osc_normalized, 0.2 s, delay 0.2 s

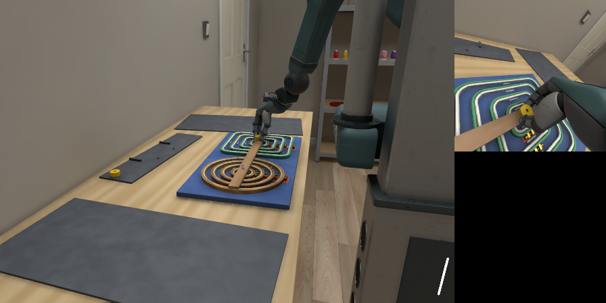R 364 430 52, -12 19 -97, 81 58 1, 18, tips 14 29 124, 20 64 125, 3 61 124. Base. Camera -752 249 400, 91 24 -34, 25 -97 0

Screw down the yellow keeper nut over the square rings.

[0.000, 0.000, 0.000, 0.000, 0.000, 0.000, 0.38, 0.005, -0.029, 0.001, 0.001, 0.033, 0.002, 0.003, 0.033, 0.002, 0.000, 0.000, 0.000]
